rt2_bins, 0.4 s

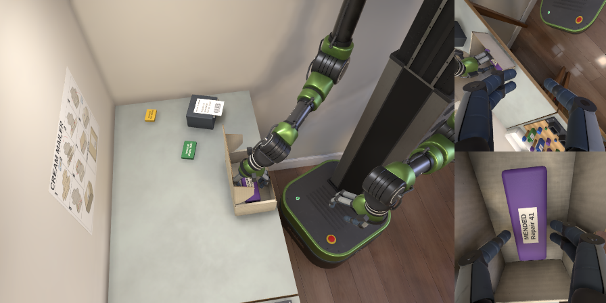R 508 -104 35, 0 0 -100, -92 40 0, 64, tips 0 -41 146, 12 40 147, -12 40 146. L 379 183 192, 11 -49 -87, -19 85 -50, 45, tips 0 31 145, 12 -30 147, -12 -31 147. Base. Camera 887 367 1180, -28 -47 -84, -85 53 -1

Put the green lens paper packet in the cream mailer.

0 128 128 172 128 128 128 125 128 128 128 128 128 128 128 128 128 128 128 128 128 128 128 165 128 128 128 128 128 128 128 128 128 128 128 128
